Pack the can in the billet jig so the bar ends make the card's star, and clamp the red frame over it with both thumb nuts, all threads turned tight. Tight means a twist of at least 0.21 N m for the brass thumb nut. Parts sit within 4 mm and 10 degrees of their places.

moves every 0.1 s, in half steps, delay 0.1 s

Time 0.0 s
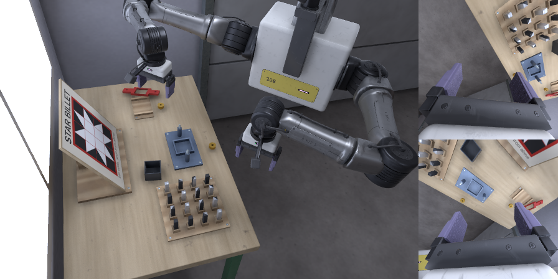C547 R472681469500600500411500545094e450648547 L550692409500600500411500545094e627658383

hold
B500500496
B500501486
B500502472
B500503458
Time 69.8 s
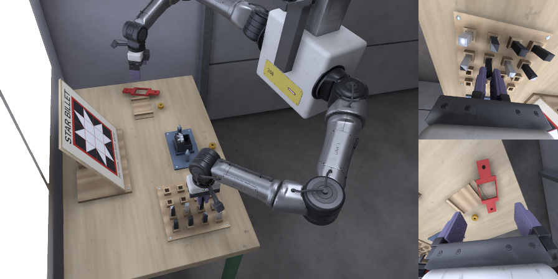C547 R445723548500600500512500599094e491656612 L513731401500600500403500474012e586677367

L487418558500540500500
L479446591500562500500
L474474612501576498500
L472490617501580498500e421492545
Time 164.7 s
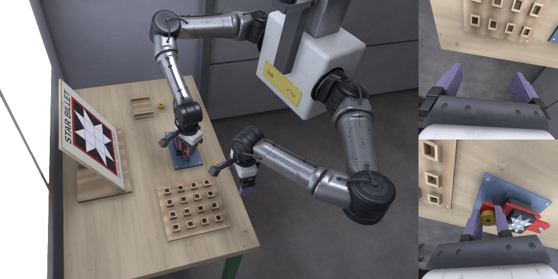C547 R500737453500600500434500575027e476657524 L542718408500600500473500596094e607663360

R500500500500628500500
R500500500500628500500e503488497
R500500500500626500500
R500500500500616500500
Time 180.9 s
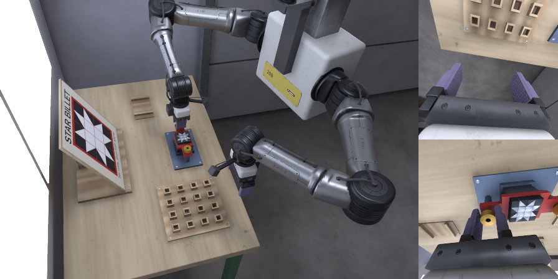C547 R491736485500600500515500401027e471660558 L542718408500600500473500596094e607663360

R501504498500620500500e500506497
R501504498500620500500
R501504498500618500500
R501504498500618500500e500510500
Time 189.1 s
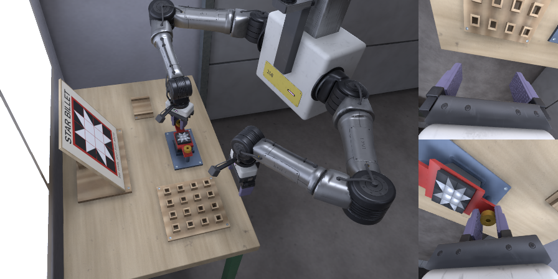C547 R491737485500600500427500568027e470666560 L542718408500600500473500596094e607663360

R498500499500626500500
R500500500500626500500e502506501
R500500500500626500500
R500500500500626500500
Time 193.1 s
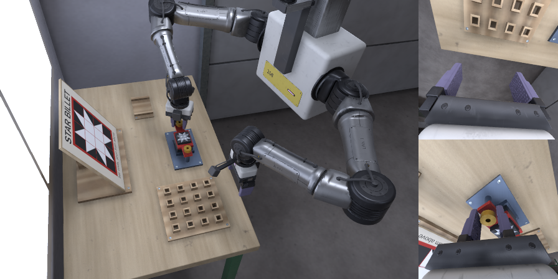C547 R491737485500600500599500487026e471659557 L542718408500600500473500596094e607663360

hold
hold
R500500500500550500500e501496496
R500500500500600500500
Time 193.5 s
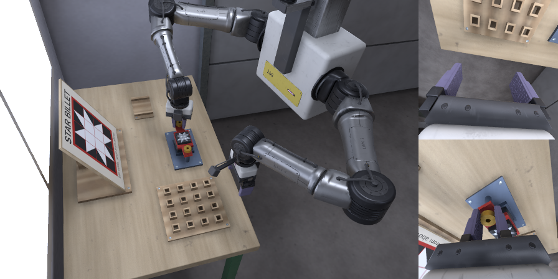C547 R491737485500600500597500476026e471659557 L542718408500600500473500596094e607663360

R500500500500624500500
R500500500500626500500e500506500
R500500500500626500500
R500500500500628500500
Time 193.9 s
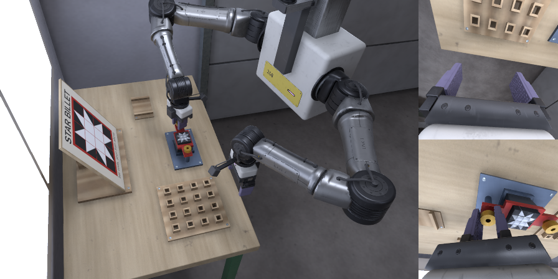C547 R491737485500600500543500410026e471660558 L542718408500600500473500596094e607663360

R500500500500626500500e500506500
R500500500500626500500
R500500500500626500500
R500500500500626500500e500508503
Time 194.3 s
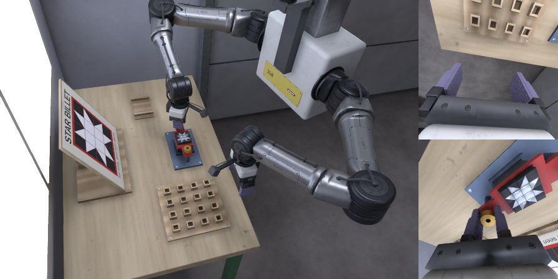C547 R491737485500600500456500410025e471662559 L542718408500600500473500596094e607663360

R500500500500626500500
R500500500500626500500
R500500500500626500500e500508500
R500500500500626500500
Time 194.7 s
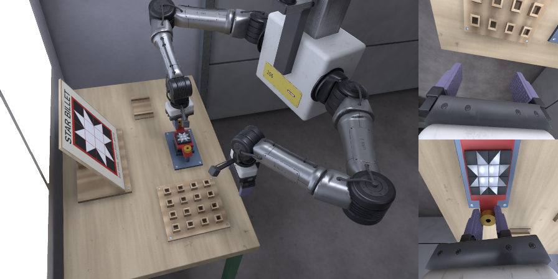C547 R491737485500600500402500478025e471664559 L542718408500600500473500596094e608663360

R500500500500626500500e500504500
R500500500500626500500
R500500500500626500500
R500500500500626500500e500508503
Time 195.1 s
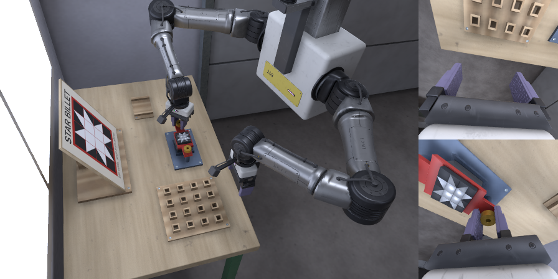C547 R491737485500600500422500563025e470666560 L542718408500600500473500596094e607663360

R500500500500626500500
R500500500500626500500
R500500500500626500500e500508503
R500500500500626500500
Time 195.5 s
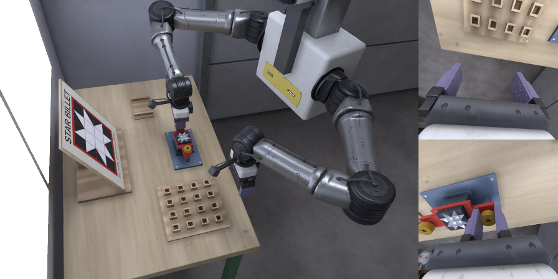C547 R491737485500600500500500600025e470667560 L542718408500600500473500596094e607663360

R500500500500626500500
R500500500500618500510e500508503
R500500500500576500507
R500500500500532500500
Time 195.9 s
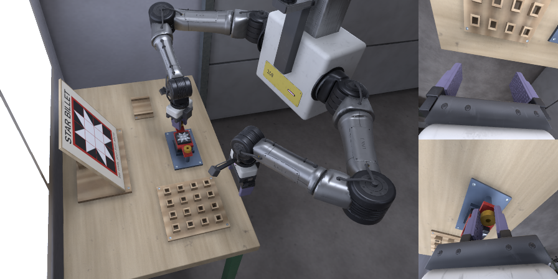C547 R491737485500600500569500572026e471669561 L542718408500600500473500596094e607663360

hold
R500500500500492500500
R500500500500448500500
R500500500500404500500
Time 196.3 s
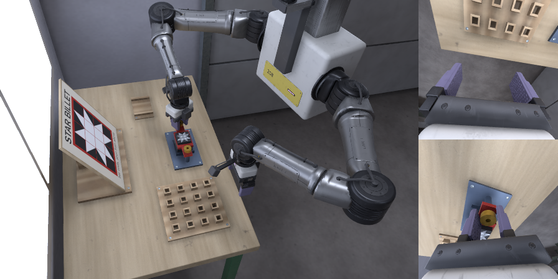C547 R491737485500600500562500579032e471669561 L542718408500600500473500596094e607663360

R500500500500378500500e498488496
R500500500500374500500
R500500500500374500500e500486497
R500500500500374500500
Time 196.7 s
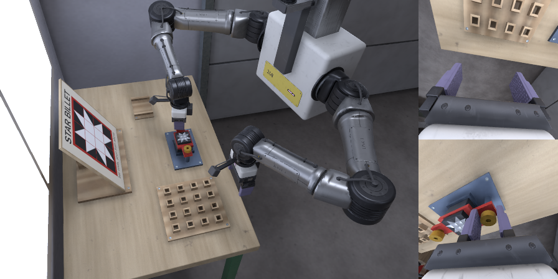C547 R491737485500600500479500598032e470667560 L542718408500600500473500596094e607663360

R500500500500374500500
R500498500500374500500e501490493
R500500500500374500500
R498500499500374500500e500484494
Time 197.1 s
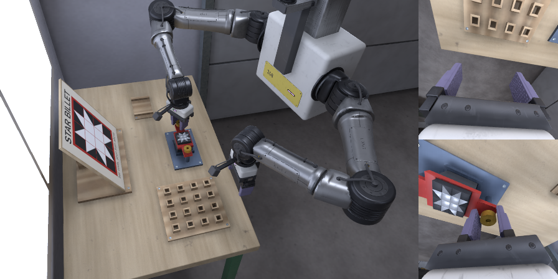C547 R491737485500600500411500545032e470665560 L542718408500600500473500596094e608663360

R500502500500374500500
R500500500500374500500
R500500500500374500500
R500498500500374500500e501488496
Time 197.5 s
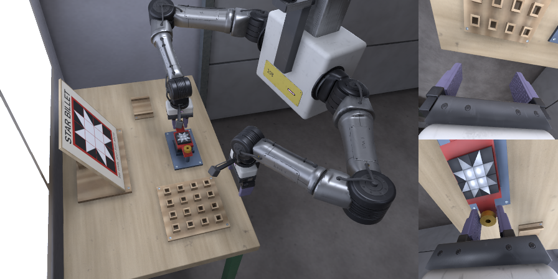C547 R491737485500600500409500458032e470664559 L542718408500600500473500596094e607663360

R500500500500374500500
R500500500500374500500
R500498500500374500500e500486497
R500500500499374502500
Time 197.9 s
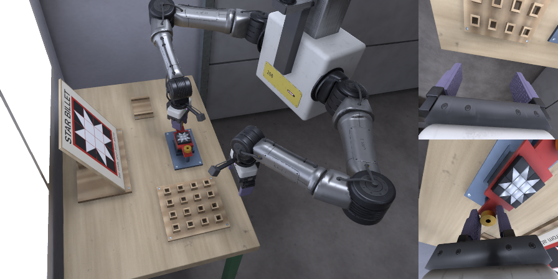C547 R491737485500600500476500403032e471662558 L542718408500600500473500596094e608663360

R500500500499374502500
R500502500500374500500
R500500500500374500500e501490496
R500500500500374500500
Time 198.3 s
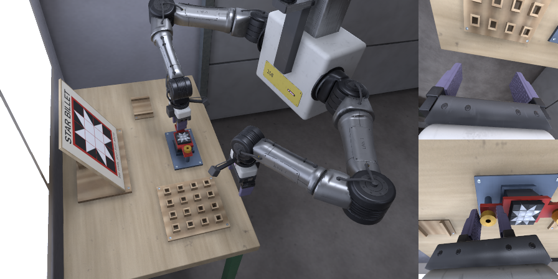C547 R491737485500600500552500415032e471661558 L542718408500600500473500596094e607663360

R500500500500374500500
R500498500500382500489e501492496
R500498500500424500500
R500500500500470500500
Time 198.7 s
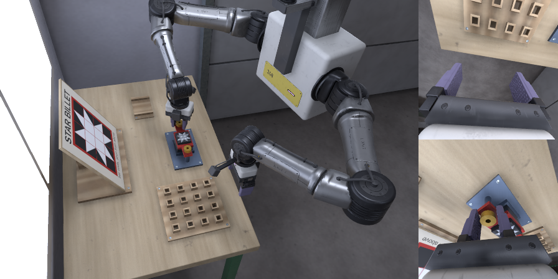C547 R491737485500600500598500482032e471659557 L542718408500600500473500596094e607663360

hold
R500502500500500500500
hold
R500502500500508500500
R500502500500550500500
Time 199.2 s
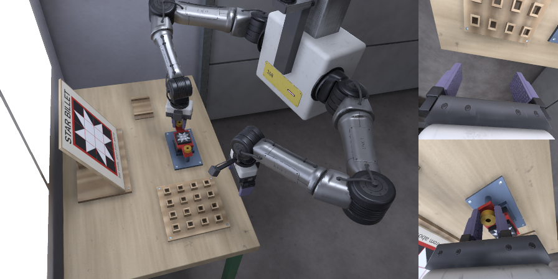C547 R491737485500600500599500486026e471658557 L542718408500600500473500596094e607663360

R500502500500596500500
R500502500500622500500e500506500
R500502500500628500500
R500502500500628500500
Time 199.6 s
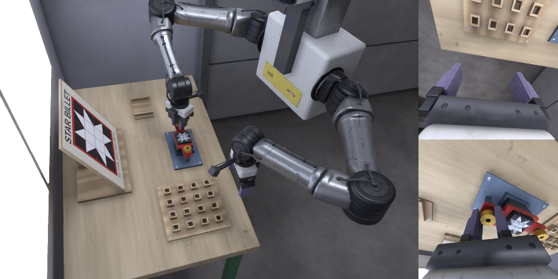C547 R491737485500600500562500422026e471660558 L542718408500600500473500596094e608663360

R500502500500628500500e499506504
R500502500500628500500
R500502500500626500500
R500502500500626500500e499508504
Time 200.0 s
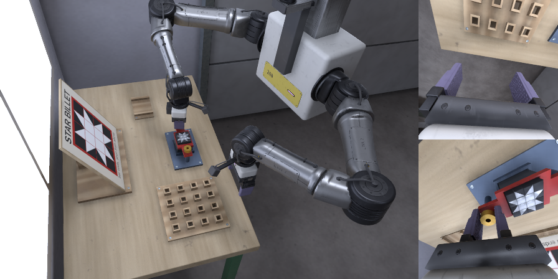C547 R491737485500600500477500403026e471662558 L542718408500600500473500596094e608663360

R500502500500626500500
R501502498500626500500e499504502
R501502498500626500500
R501502498500626500500
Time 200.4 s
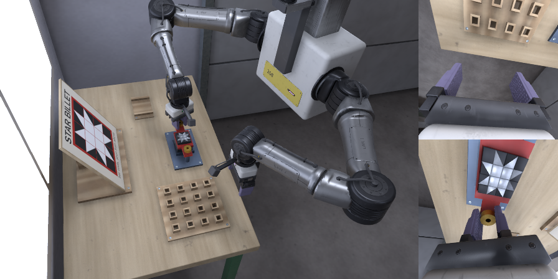C547 R491737485500600500410500457026e470663559 L542718408500600500473500596094e607663360

R501502498500626500500e499510507
R500502500500626500500
R500502500499626502500e500508503
R500502500499626502500
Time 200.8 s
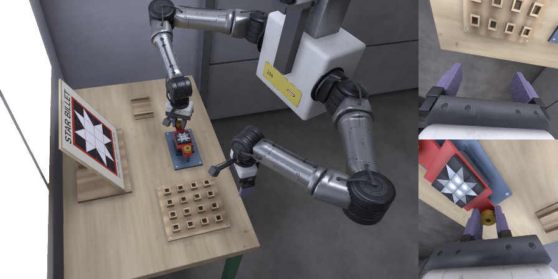C547 R491737485500600500410500544026e470665560 L542718408500600500473500596094e608663360

R500502500500626500500e500506500
R500502500500628500500
R500502500500626500500
R500502500500626500500e499512504
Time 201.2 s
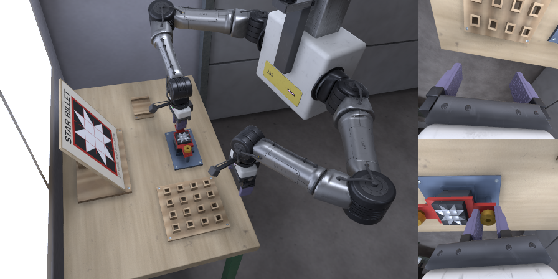C547 R491737485500600500478500598026e470667560 L542718408500600500473500596094e607663360

R500502500500626500500
R500502500500626500500
R500502500500620500500e500510503
R500502500500578500500
